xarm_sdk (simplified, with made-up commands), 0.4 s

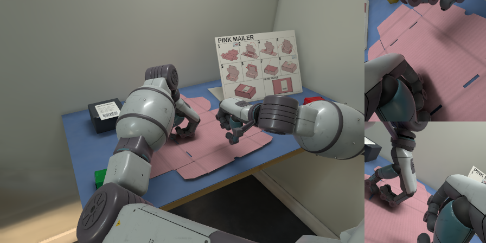R 733 45 72, 39 2 -92, 92 7 39, 0, tips 24 25 133, 29 40 104, 8 42 103. L 823 169 -9, -1 26 -96, -12 96 26, 0, tips 21 -26 130, 29 -40 104, 9 -44 104. Base. Camera 128 387 541, 80 -26 -54, -31 -95 0
right.set_servo_cartesian([732.6, 44.5, 72.5, 156.8, 0.4, 94.0])
right.set_gripper_position(0)
right.move_thumb(24.0, 25.1, 133.4)
right.move_index(28.9, 39.8, 103.7)
right.move_middle(7.7, 42.0, 102.6)
left.set_servo_cartesian([823.5, 168.8, -8.7, 164.8, 1.5, -173.5])
left.set_gripper_position(0)
left.move_thumb(21.0, -26.5, 130.2)
left.move_index(28.8, -40.2, 103.7)
left.move_middle(8.7, -44.0, 104.5)
base.move(0.0, 0.0, 0.0)

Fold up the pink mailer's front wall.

right.set_servo_cartesian([716.6, 24.8, 73.9, 164.9, 0.1, 100.8])
right.move_thumb(23.7, 24.9, 133.0)
right.move_middle(7.7, 42.3, 101.9)
left.set_servo_cartesian([821.5, 169.9, -22.3, 164.7, 0.6, -173.5])
left.set_gripper_position(2)
left.move_thumb(24.0, -25.2, 133.8)
left.move_index(28.9, -40.9, 104.2)
left.move_middle(8.5, -44.8, 105.3)
base.move(0.2, 0.1, 0.0)
